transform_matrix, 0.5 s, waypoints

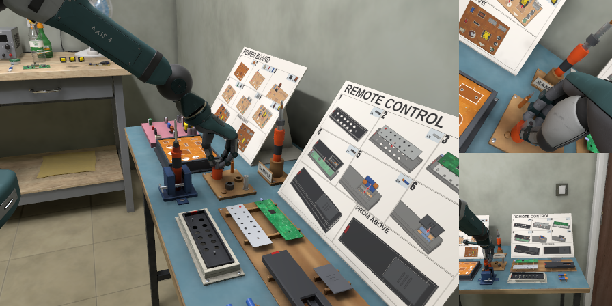R 603 244 54, -8 10 -99, 97 22 -5, 6, tips 16 35 124, 24 57 125, 6 55 126. Base. Camera 614 -568 431, 2 92 -40, 100 -1 2
matrix: -0.211 0.975 -0.075 0.603 0.970 0.218 0.103 0.244 0.117 -0.051 -0.992 0.054; gripper: 0.006; thumb: 0.016 0.035 0.124; index: 0.024 0.057 0.125; middle: 0.006 0.055 0.126
base: 0.000 0.000 0.000

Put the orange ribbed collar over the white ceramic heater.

matrix: -0.208 0.976 -0.061 0.586 0.972 0.213 0.101 0.232 0.112 -0.039 -0.993 0.148; gripper: 0.000; thumb: 0.016 0.045 0.122; index: 0.023 0.053 0.124; middle: 0.006 0.049 0.123
